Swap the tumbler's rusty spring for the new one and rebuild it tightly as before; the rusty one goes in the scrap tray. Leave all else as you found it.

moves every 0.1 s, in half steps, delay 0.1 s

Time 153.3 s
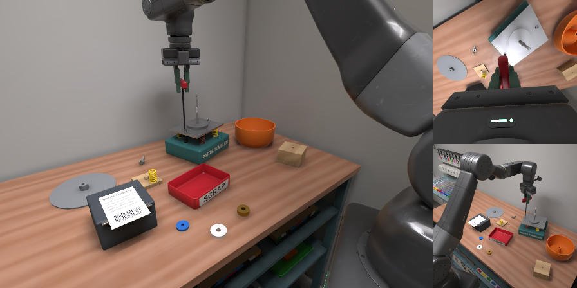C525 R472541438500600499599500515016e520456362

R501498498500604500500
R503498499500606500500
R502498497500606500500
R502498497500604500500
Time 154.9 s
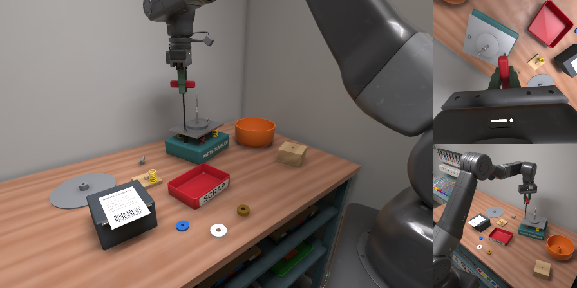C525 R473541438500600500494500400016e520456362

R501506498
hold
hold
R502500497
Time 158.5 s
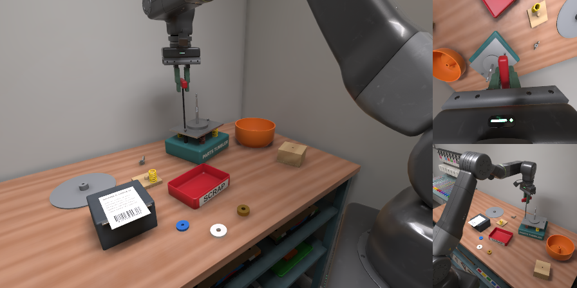C525 R473540437499600500403499477016e520456362

R499500497498604499500
R501498498500604500500
R501498498500604500500
R501498498500606500500
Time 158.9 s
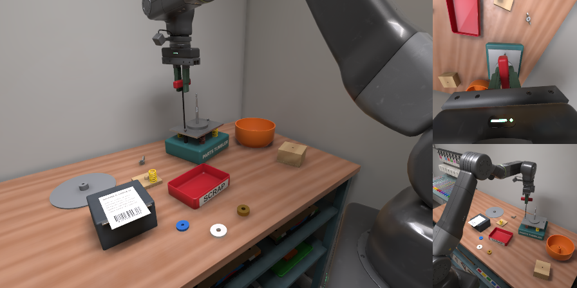C525 R472540438500600500421500562016e520456362

R501500498500606500500
R501498498500604500500
R501498498500604500500
R501498498500604500500
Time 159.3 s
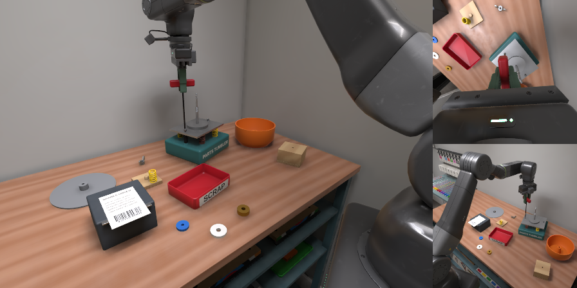C525 R472541438500600500480500598016e520456362

R501498498500604500500
R501498498500606500500
R501498498500606500500
R501498498500604500500
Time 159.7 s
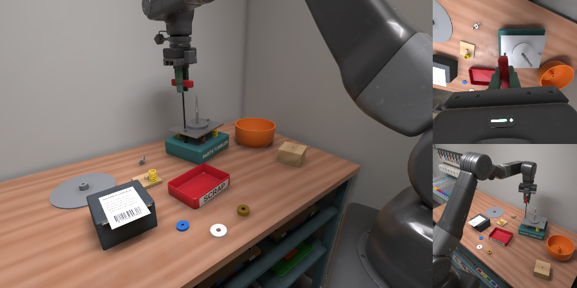C525 R472541438500600500565500576016e520456362

R501498498500604500500
R502498497500606500500
R502498497502606501500
R501498498502604501500
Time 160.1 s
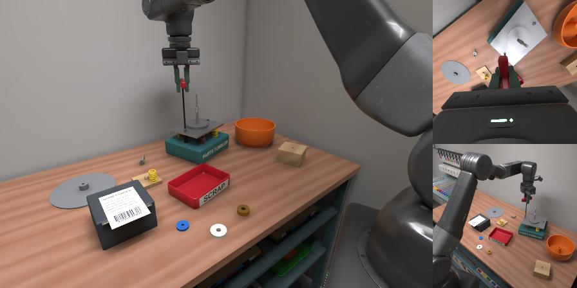C525 R472541438500600500599500515016e520457362

R501498498500604500500
R502498497499604502500
R502498497499606502500
R502498497500606500500
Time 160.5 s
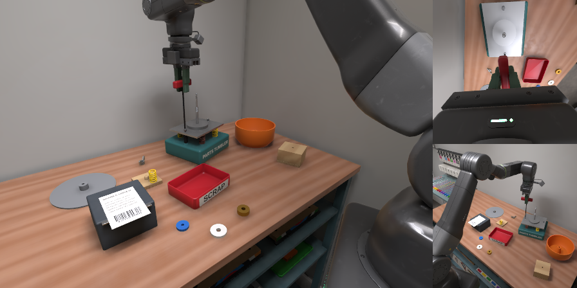C525 R473541438500600500573500432016e520456362

R501500498500604500500
R501498498500604500500
R504498498500598500500
R502504497500560500500
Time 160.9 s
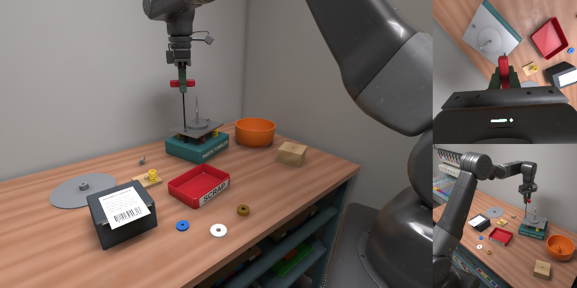C525 R473541438500600500512500401016e520456362

R502510497500520500500
hold
R502502497501500498500
hold
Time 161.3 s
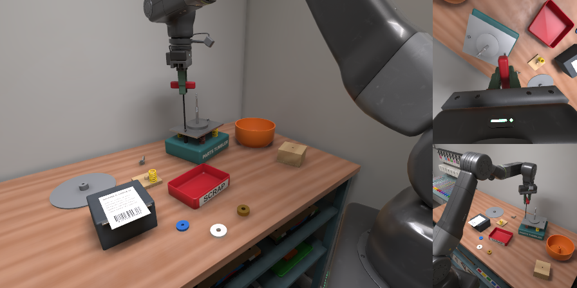C525 R473542438499600500494500400016e520456362

hold
R501500498500454500500
R500500500500410500500
R500500500501394498500
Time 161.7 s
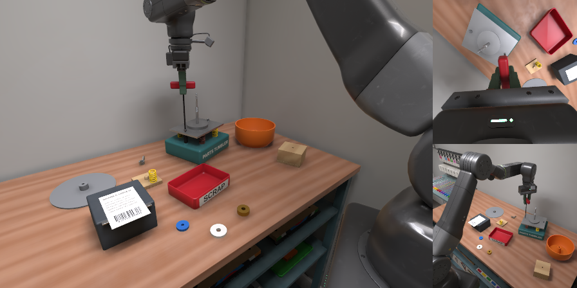C525 R473542438500600500528500404016e520456362

R499500497501394498500
R501500498500394500500
R501500498500394500500
R501500498500392500500
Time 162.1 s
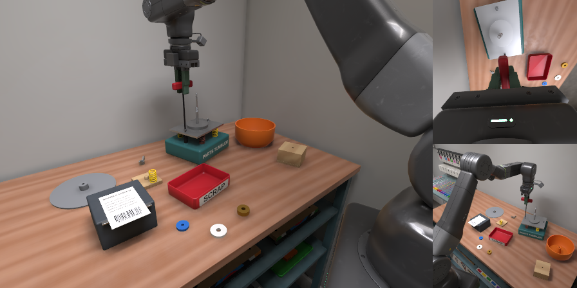C525 R473542438500600500589500454016e520457363

R501500498500392500500
R501500498500394500500
R499500497502394501500
R499500497502394501500
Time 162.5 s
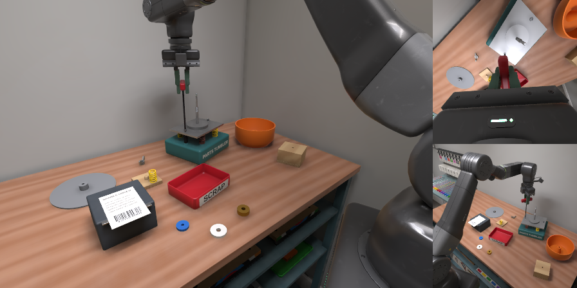C525 R472542438500600500597500523016e520457363

R499500497500394500500
R499500497500394500500
R499500497502394501500
R499500497502394501500
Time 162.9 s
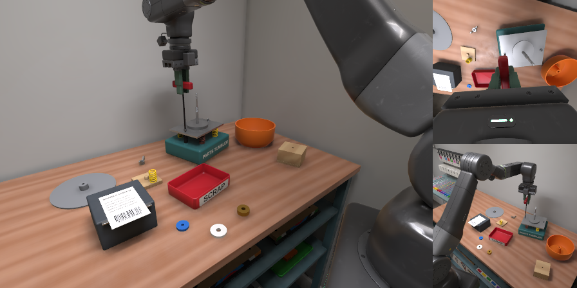C525 R472542438500600500541500591016e520457362

R499500497500394500500
R501500498500394500500
R501500498499394502500
R501500498499394502500
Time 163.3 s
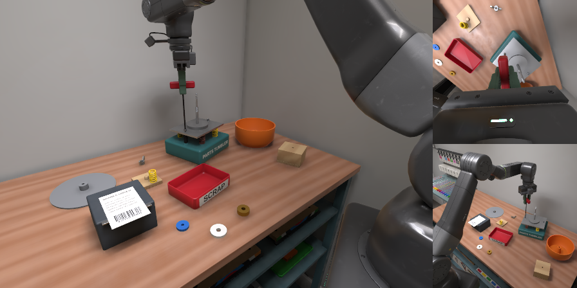C525 R472542438500600500471500596016e520457362

R499500497502394501500
R500500496502394501500
R500500496500394500500
R501500498500394500500
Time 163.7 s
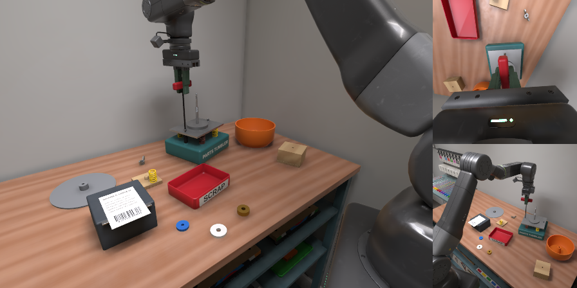C525 R472542438500600500411500545016e520457362

R501500498499394502500
R502500497500394500500
R502500497500402500500
R501500498500440500500
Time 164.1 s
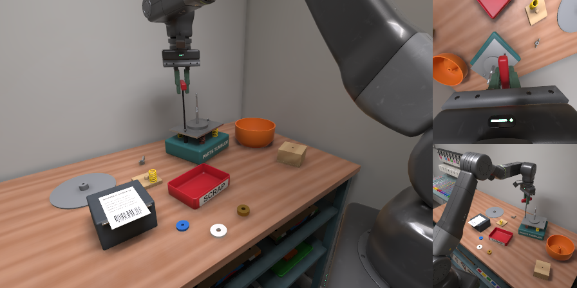C525 R472542437500600500409500458016e520456362

R501500498500478500500
hold
hold
R502478497500504500500
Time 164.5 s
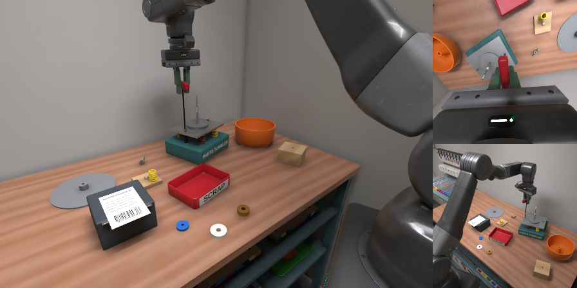C525 R472542438500600500414500449016e520456362

R509456496500506500500
R537452496500514500500
R569464496500524500500
R591476494500530500500
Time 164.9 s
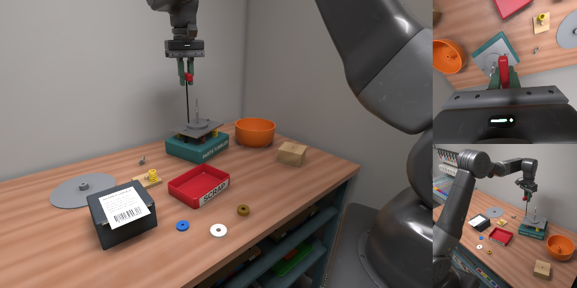C525 R478534437500600500410500457016e523453361

R600488495500532500500
R602496494500532500500
R602500494500532500500
R602502494500532500500
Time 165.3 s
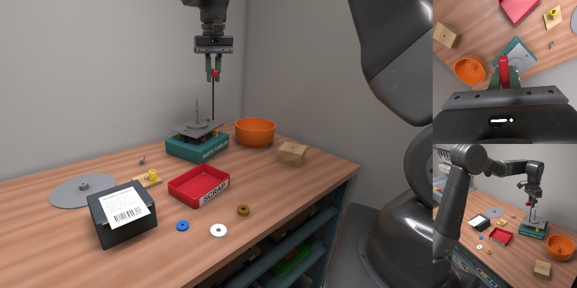C525 R503533436499600500401499483016e538442356

R602504494501532498500
R602506494501532498500
R601510493500532500500
R601514493500534500500
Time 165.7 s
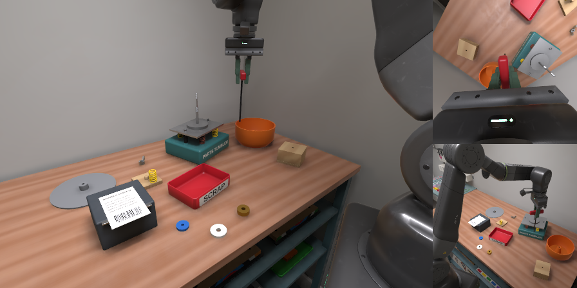C525 R525534436499600500400499508016e549438354

R601516493498532499500
R601520493499532497500
R598526494501532498500
R594534494500532500500
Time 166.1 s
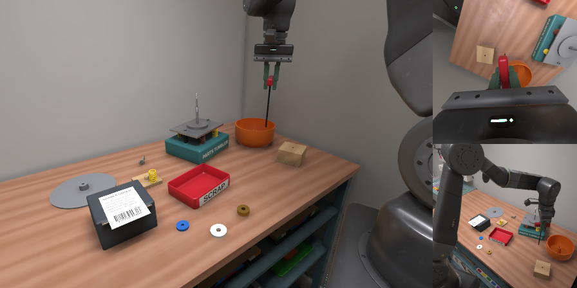C525 R545539435500600500405500530016e555436354

R589542493500532500500
R567548495501528498500
R541548496501522498500
R520530498501512498500
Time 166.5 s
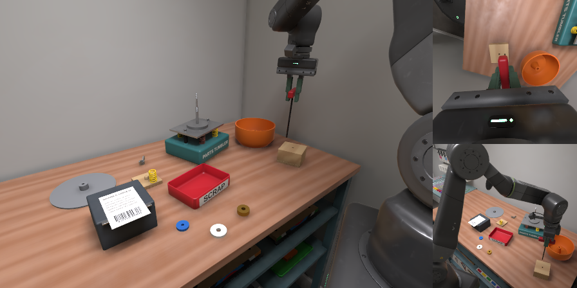C525 R563550434500600500415500552016e562437359

R506508497
R500498496
R499498497
hold
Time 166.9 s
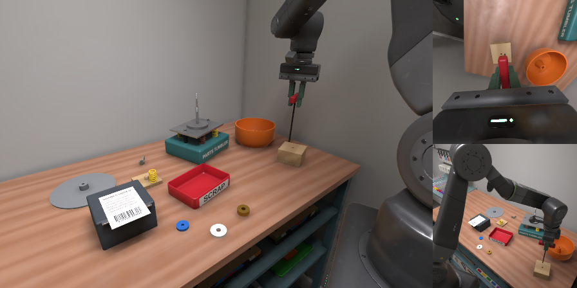C525 R564551434500600500415500553016e562438359

hold
R514510492
R525522489
R518528492
R507524495
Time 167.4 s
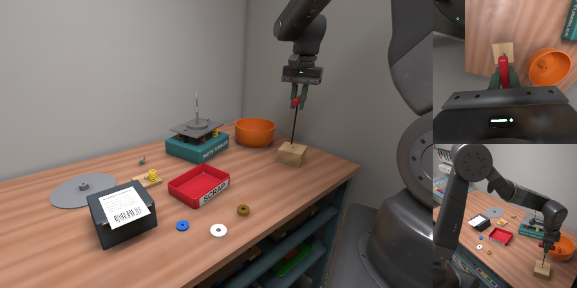C525 R567555433500600500415500553016e563439361

R501514498
hold
R499498497
hold
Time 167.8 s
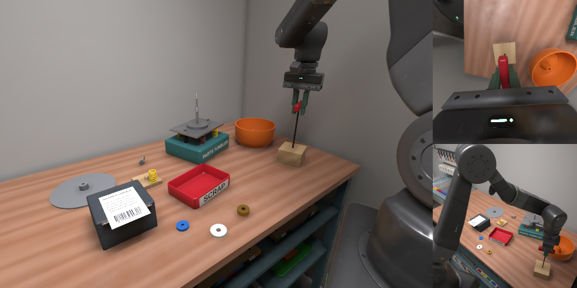C525 R567558433500600500415500553016e563439362

R499502497
R501520498
R501540498
R499542497
R499532497
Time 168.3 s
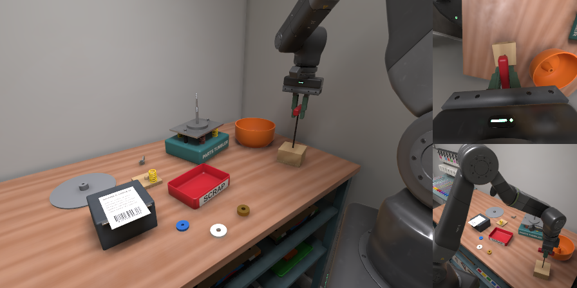C525 R567564433500600500415500553016e563442366

R499516497
hold
hold
R501500498500500500528
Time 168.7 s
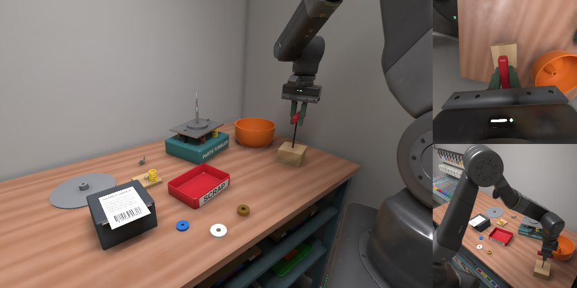C525 R567567433500600500415500553016e562443367

hold
hold
hold
hold
hold
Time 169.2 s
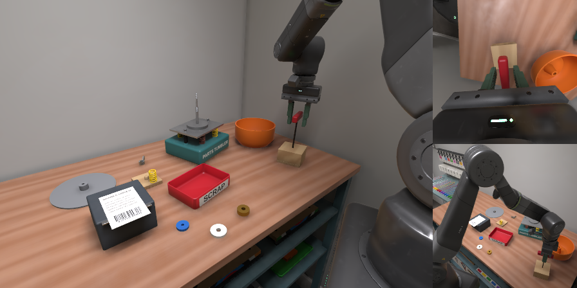C525 R567567433500600500415500553044e562443367

hold
hold
hold
hold
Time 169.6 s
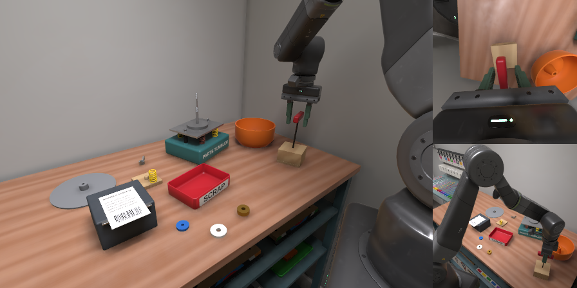C525 R567567433500600500415500553044e562443367

hold
hold
R499468497
R499438497500502500500
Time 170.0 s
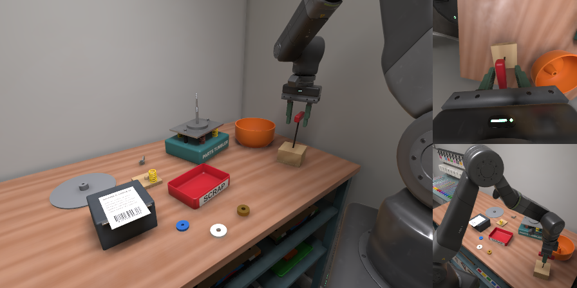C525 R567567433500600500415500553044e562443367

R494424499500510500500
R483428502500522500500
R454442508500544500500
R423458514500564500500
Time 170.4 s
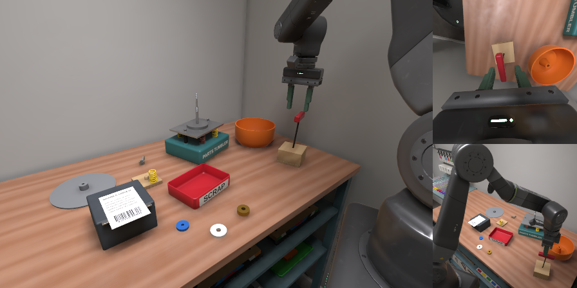C525 R565552433500600500420500561044e563438359

R407470518500574500500
R403478521500578500500
R403484521501578503500
R402486518501578503500
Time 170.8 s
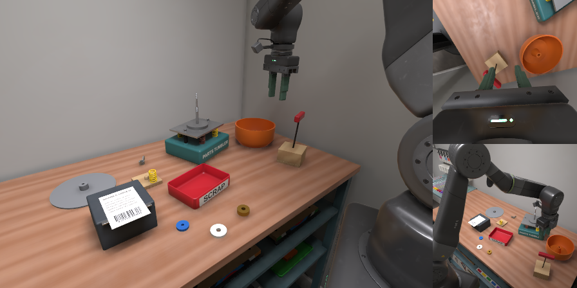C525 R544545438501600500470500595044e553439359

R402486518500578500500
R401488520500578500500
R401492520502580501500
R402492518501580503500
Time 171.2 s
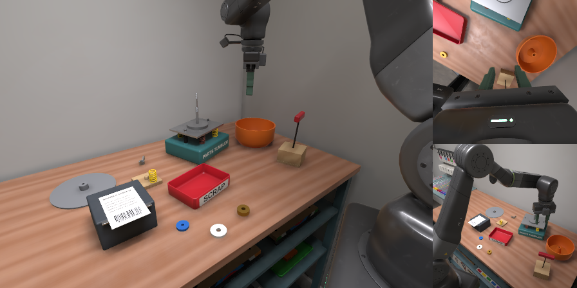C525 R524543442501600500521500598044e546443362

R402492518499578502500
R401492520500578500500
R401496520502578501500
R404496519502576501500
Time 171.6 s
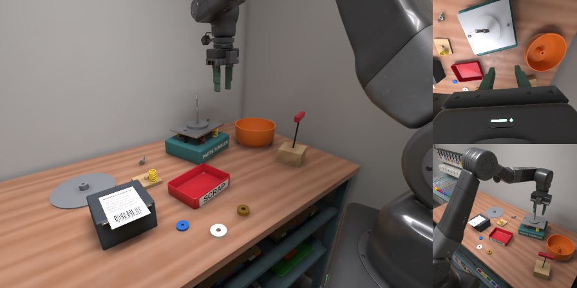C525 R502541447501600500573500568044e534451366

R418496515499568502500
R433498512499556502500
R464498507502532501500
R489498499502510501500
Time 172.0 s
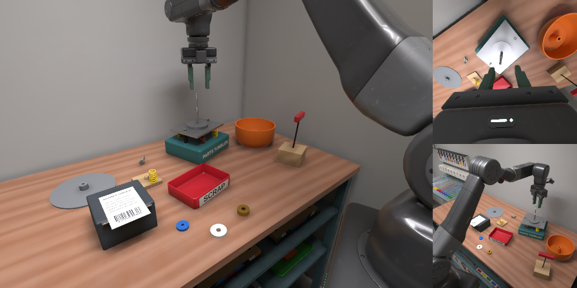C525 R484541451500600499597500523044e524461371

hold
hold
hold
hold
R501498498
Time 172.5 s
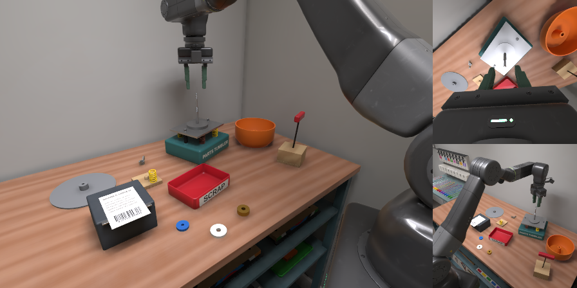C525 R482541452500600500598500519044e523462371

hold
R501500498
hold
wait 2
R502520497
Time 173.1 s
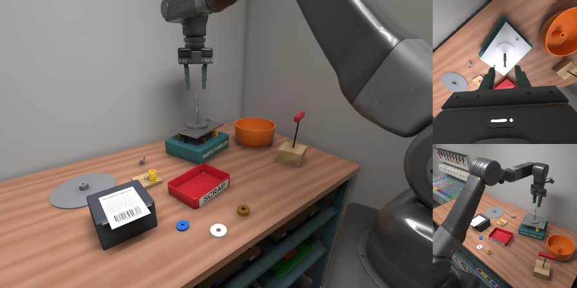C525 R482541452500600500598500519044e523462371

R502546497
R501568498
R501578498
R502572497
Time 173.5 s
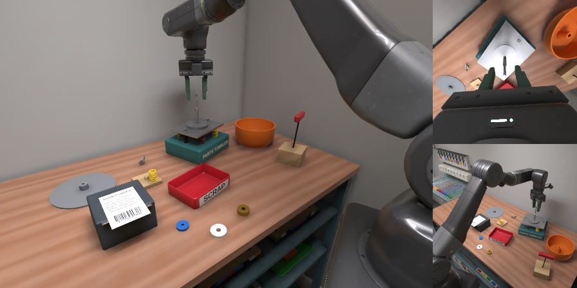C525 R482555452500600500598500519044e521466373

R502554497
R502528497
hold
R499498497
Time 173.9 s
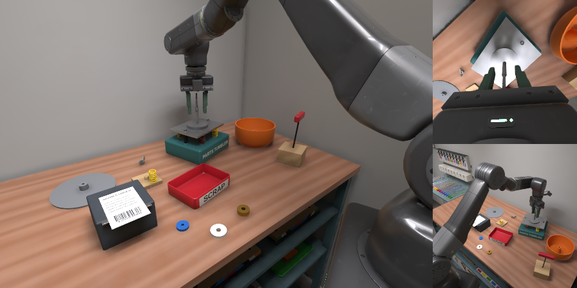C525 R482563452500600500598500519044e520468375

R499498497500500500460
R499498497500500500460
R501498498500500500460
hold
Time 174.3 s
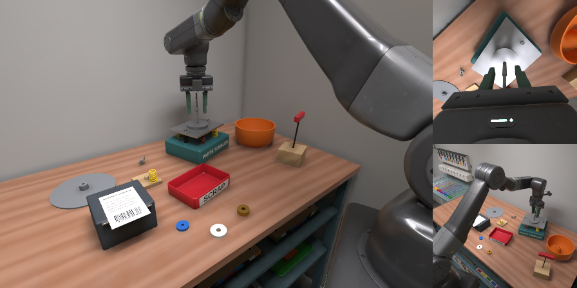C525 R482563452500600500598500519033e520468375

R502498497500500500467
hold
R500496496
R499488497
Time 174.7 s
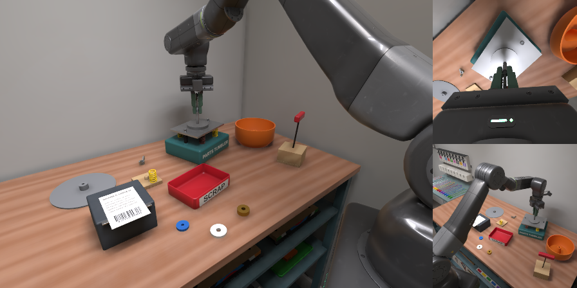C525 R482563452500600500598500519010e520468375

R501482498
R501482498
hold
hold
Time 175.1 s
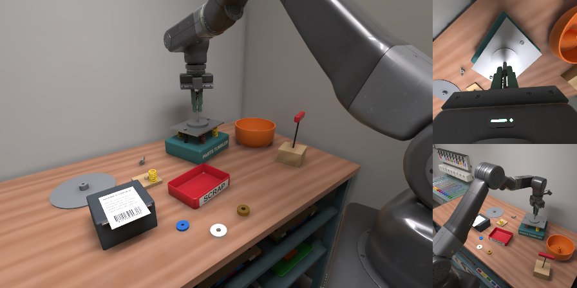C525 R482561452500600500598500519010e521468375

hold
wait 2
R506474494
R512454486
R536454465
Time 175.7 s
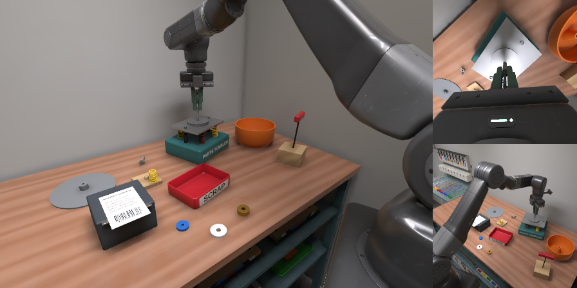C525 R483557451500600500598500519010e522465373

R560466447
R572476438
R574488434
R575498433
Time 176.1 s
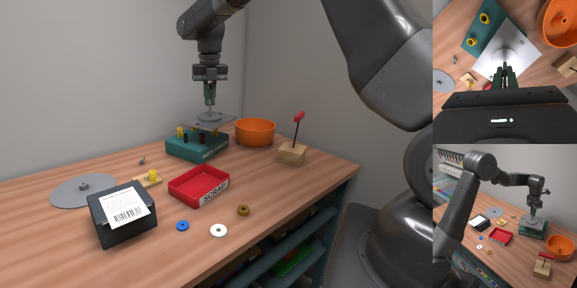C525 R498553438500600500598500519010e532450363

R575502433
R575504433
R575508433
R576514435
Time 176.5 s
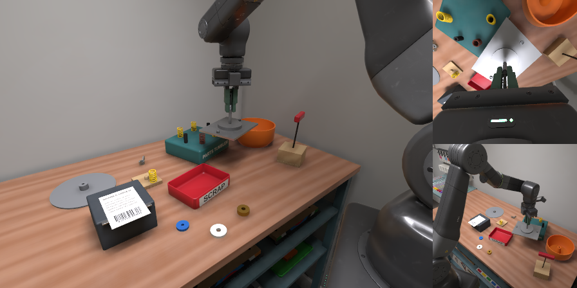C525 R515555424500600500598500519010e541440354

R573518436
R571526437
R567536439
R552552454
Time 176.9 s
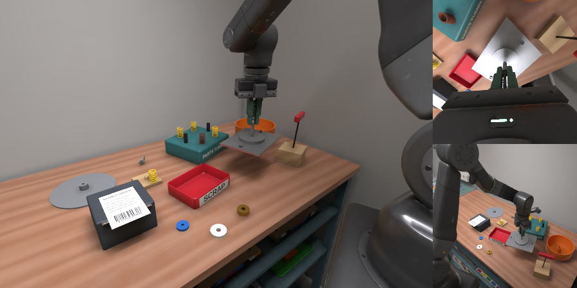C525 R529561412500600500598500519010e546436350

R536566470
R519578483
R505580491
R499562497
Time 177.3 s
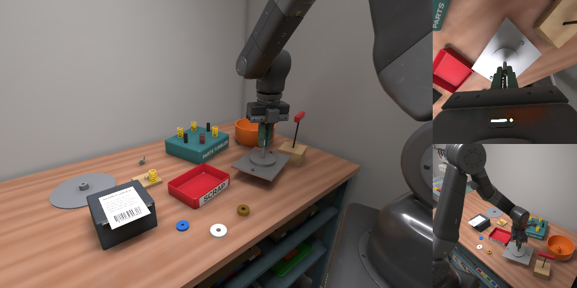C525 R536580406500600500598500519010e543442359

R499538497
R502514497
R502500497
hold
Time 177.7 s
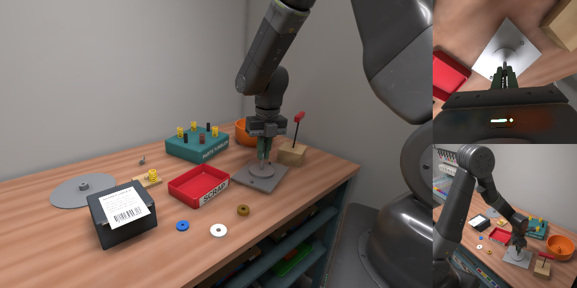C525 R536585406500600500598500519010e541445363

hold
R499500497500500500535
hold
hold
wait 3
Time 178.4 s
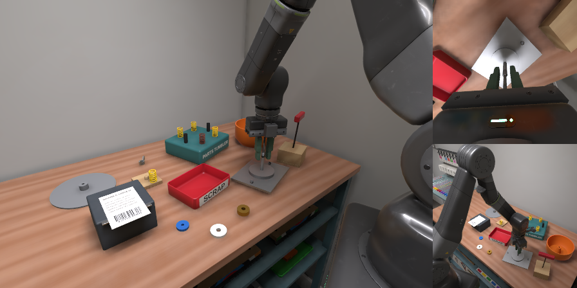C525 R536586406500600500598500519043e541445363

hold
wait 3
R501468498
R501434498
R502410497
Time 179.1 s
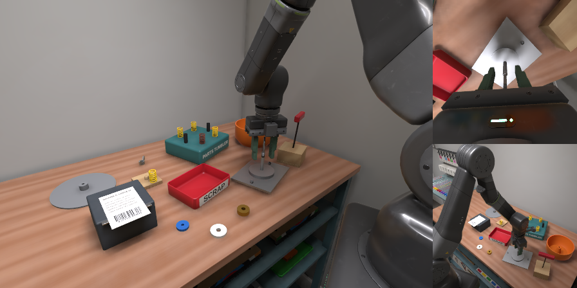C525 R535583407500600500598500519045e542444361

R498404499
R483420509
R466444520
R441464535
